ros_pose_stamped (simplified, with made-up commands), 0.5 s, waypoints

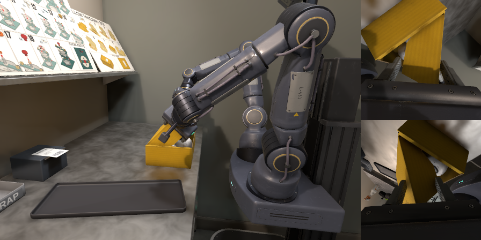R 412 -130 152, 12 67 -74, -80 -37 -46, 60. L 402 94 139, 27 -79 -55, 76 -18 62, 81. Base. Camera 290 839 365, 12 -96 -24, -99 -13 3
right_pose: {position: {x: 0.4122, y: -0.1302, z: 0.1518}, orientation: {x: -0.821, y: 0.441, z: 0.115, w: 0.345}}
right_gripper: {position: 0.0605}
left_pose: {position: {x: 0.4016, y: 0.0937, z: 0.1388}, orientation: {x: 0.762, y: 0.441, z: -0.094, w: 0.464}}
left_gripper: {position: 0.0809}
base: {forward: 0.0000, left: 0.0000, turn_left: 0.000}

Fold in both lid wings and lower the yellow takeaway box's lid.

right_pose: {position: {x: 0.4196, y: -0.1555, z: 0.1730}, orientation: {x: -0.828, y: 0.431, z: 0.109, w: 0.342}}
right_gripper: {position: 0.0203}
left_pose: {position: {x: 0.4028, y: 0.0880, z: 0.1377}, orientation: {x: 0.717, y: 0.469, z: -0.079, w: 0.510}}
left_gripper: {position: 0.0767}
